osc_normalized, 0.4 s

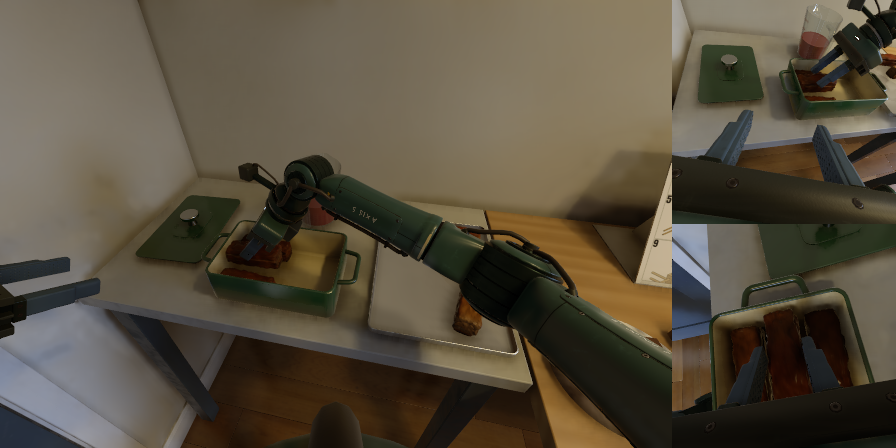R 534 164 862, 11 59 -80, 98 -19 0, 39. L 374 353 959, 75 -43 -49, -50 -87 -1, 65. Base. Head 0 40. Camera 115 0 1268, 77 0 -64, 0 -100 0

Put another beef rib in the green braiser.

[0.000, -0.001, -0.131, 0.013, 0.003, 0.004, 0.48, 0.000, 0.000, 0.000, 0.000, 0.000, 0.000, -0.19, 0.000, 0.000, 0.000, 0.000, 0.000]
